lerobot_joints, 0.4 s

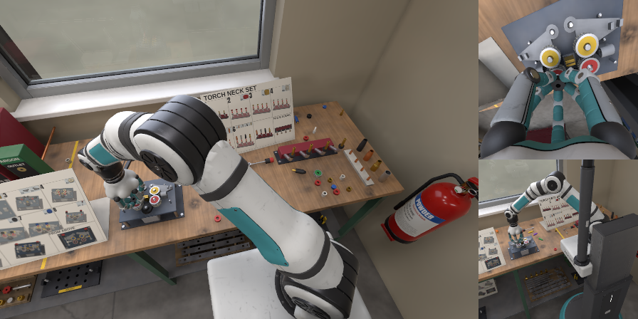R joints -48 42 88 0 50 -149, 460 449 982, 0 0 -100, -96 -29 0, 19, tips 0 -18 147, 17 -6 147, 11 14 147, -10 14 147, -17 -6 146. Torso joints 763. Base. Camera 14 173 1701, 59 -14 -80, -23 -97 0
{"j1.pos": -48.3, "j2.pos": 41.8, "j3.pos": 88.4, "j4.pos": -0.2, "j5.pos": 49.6, "j6.pos": -148.7, "grip.pos": 12, "thumb_x.pos": 0.0, "thumb_y.pos": -18.2, "thumb_z.pos": 146.6, "index_x.pos": 16.9, "index_y.pos": -5.7, "index_z.pos": 146.7, "middle_x.pos": 10.6, "middle_y.pos": 13.8, "middle_z.pos": 146.6, "ring_x.pos": -10.1, "ring_y.pos": 13.9, "ring_z.pos": 147.2, "little_x.pos": -16.6, "little_y.pos": -5.6, "little_z.pos": 146.3, "t1.pos": 763.2, "forward.pos": 0.0, "left.pos": 0.0, "turn_left.pos": 0.0}

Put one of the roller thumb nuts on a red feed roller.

{"j1.pos": -48.3, "j2.pos": 42.6, "j3.pos": 88.3, "j4.pos": -0.2, "j5.pos": 48.8, "j6.pos": -148.6, "grip.pos": 3, "thumb_x.pos": 0.0, "thumb_y.pos": -9.0, "thumb_z.pos": 142.0, "index_x.pos": 3.8, "index_y.pos": -1.8, "index_z.pos": 139.7, "middle_x.pos": 1.8, "middle_y.pos": 4.9, "middle_z.pos": 139.6, "ring_x.pos": -1.1, "ring_y.pos": 2.6, "ring_z.pos": 139.6, "little_x.pos": -5.7, "little_y.pos": -3.1, "little_z.pos": 140.9, "t1.pos": 763.2, "forward.pos": -0.1, "left.pos": -0.1, "turn_left.pos": 0.0}
